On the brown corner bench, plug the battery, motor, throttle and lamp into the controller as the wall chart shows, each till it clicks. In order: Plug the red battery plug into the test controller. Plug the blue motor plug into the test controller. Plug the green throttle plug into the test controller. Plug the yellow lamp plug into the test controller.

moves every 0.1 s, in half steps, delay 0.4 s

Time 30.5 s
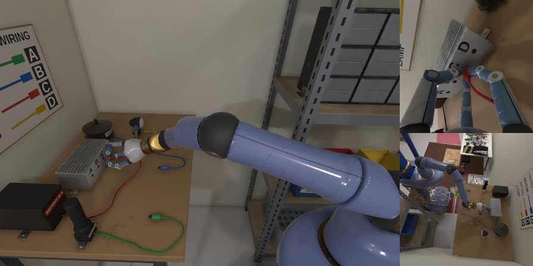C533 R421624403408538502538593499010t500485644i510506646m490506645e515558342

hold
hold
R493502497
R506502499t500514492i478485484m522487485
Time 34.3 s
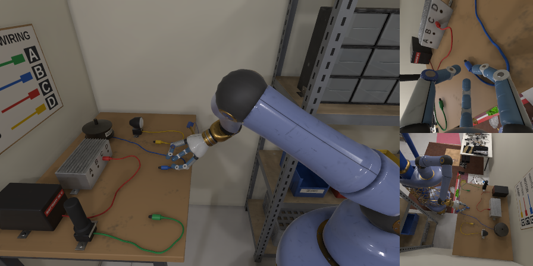C533 R481624401419558494558581504026t500479647i518511647m482511647e523536343

R463526492502510499500
R468530494502510499500t500503500i498499500m502498500
R482526494t500505500i496498500m504497500
R493518497t500505500m504497500
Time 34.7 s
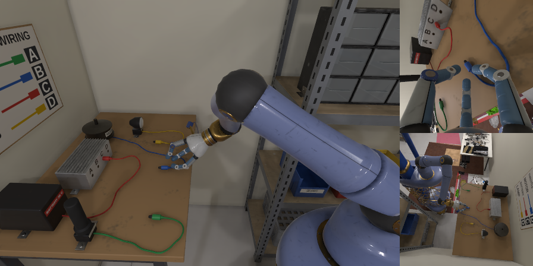C533 R480624401419559494558581504026t500479647i518511647m482511647e523536342

R500510500t500502499i497498499m503498499
R500510500t500505498i493497497m507496497
Rt500507497i490495495m511495495
R500506500t500507497i489496495m511495494
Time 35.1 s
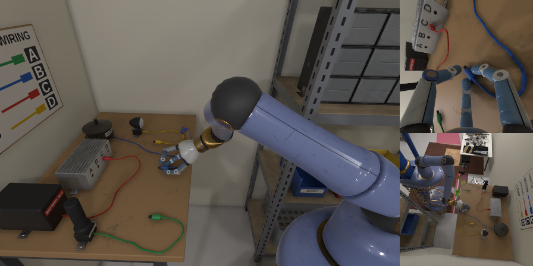C533 R474629400419559499559581501024t500481647i517510647m483510647e520539340

hold
hold
R500496500m510498495
R500486500e502490492
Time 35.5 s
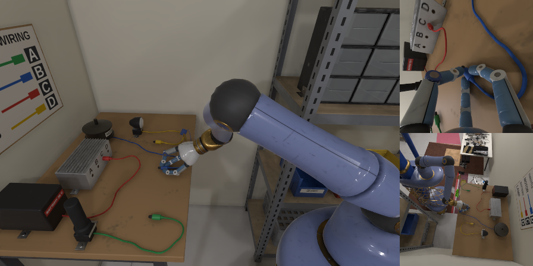C533 R473630400419559500559581501014t500486645i514506645m486506646e520540340

R500480500e503486489
R500482500m511498495
R501488502i489497495
hold
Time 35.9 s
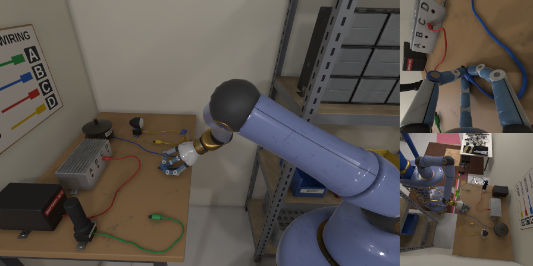C533 R473630400419559500559581501011t500489644i514505645m487504645e520540340

hold
Ri489498495
R497500499
R486490497
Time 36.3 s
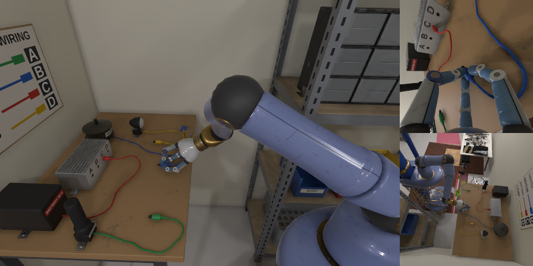C533 R473626400419559500559581501011t500489644i514505645m487505645e521538338

R475480494500502500500
R456472489
R437470484500502500500t500502499
R420476480500502500500e495492465
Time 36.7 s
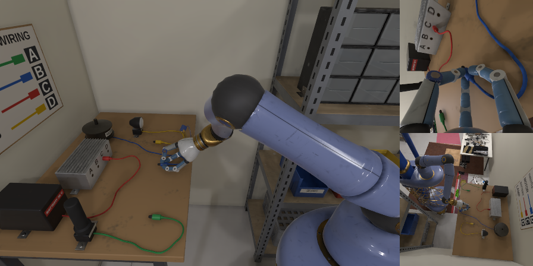C533 R473626400419559500559581501010t500489644i514505645m487505645e521537338

R413482480e489504467
R411490481502502499500e488510472
R411498481502504499500m511498495e488516479
R412506483500504500500e486524485
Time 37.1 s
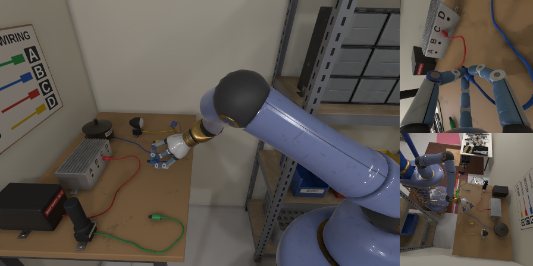C533 R465621398419559500559581500010t500489644i514505645m487505645e521534334

R414510484500504500500i488498495e485530490
R425516487e485532495
R438518491e487530498
R456516496501502502500
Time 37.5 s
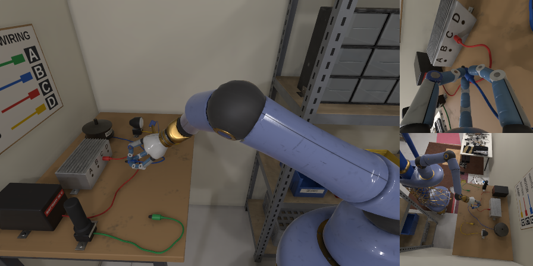C533 R444618394420560502560580499010t500489644i514505645m487505645e519537329

R471512499i489497494m512499495
R484510500500502500500
R491506501
R496504500
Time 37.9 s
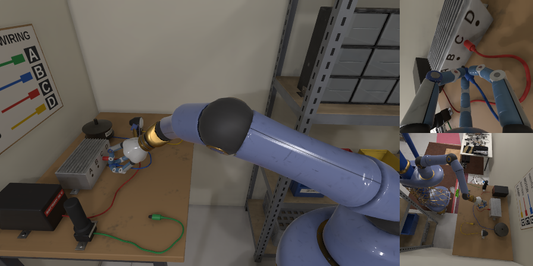C533 R429621392420560502560580498010t500489644i513505645m487505645e515544328

hold
hold
hold
R498502501
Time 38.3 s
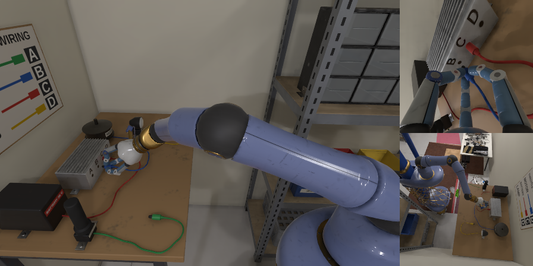C533 R425622392420560503560580498010t500490644i513505645m487505645e514547329

R496502500
R493502500500498500500
R491500501i488497495
R489500502499498498500
R489502502
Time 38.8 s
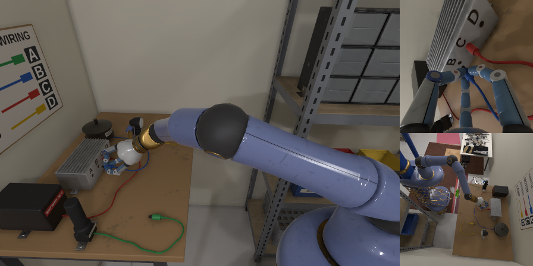C533 R425622392420560503560580498010t500490644i513505645m487505645e514547329

R488502500
R488502500
R488500500
R488500500t500501500i488497494
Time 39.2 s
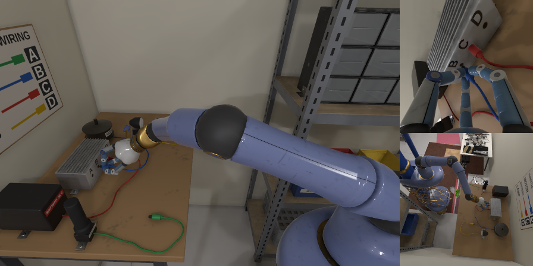C533 R423622392420561502561580498010t500490644i513505645m487505645e514548330

R486502499
hold
R493504500m512498495
hold
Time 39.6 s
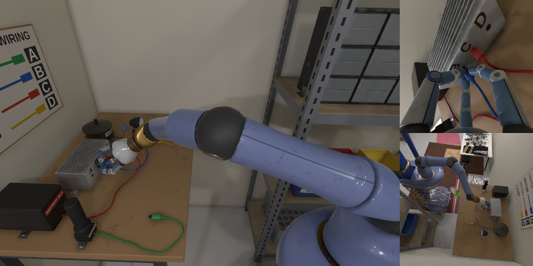C533 R421622392421561502561579498010t500490644i513506645m487506645e514549331

hold
R497504499i492497497m508499497
R499504498501498502500i498499499m502500499
R502504499501498506500t500499500i501500500m499500500
R502506499500500512500t500498500i501501500m499501500
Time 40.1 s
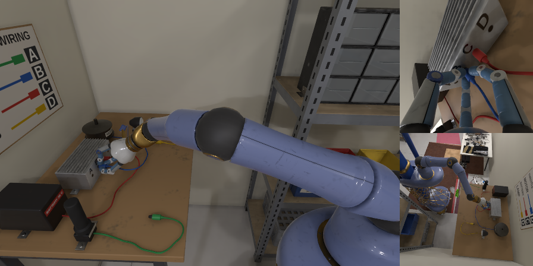C533 R420622392421561502561579498010t500491644i513506645m487506645e514550332

R504508500500500519500t500497500i501501500m499501500
R507508500500500523500t500497500i502501500m498502500
R507510500501500525500i502501500e498510504
R507512500500500523500i501501500e496516500
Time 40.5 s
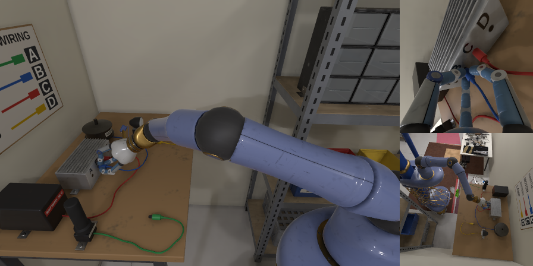C533 R420622392420560502560580499012t500490644i514507645m485507646e514550332

R504512500500500519500t500497501i500501500
R503510501499500514500t500497503i499501501m502500501
Rt500500503i497500502m503499501
R500506500i497499501m504499500
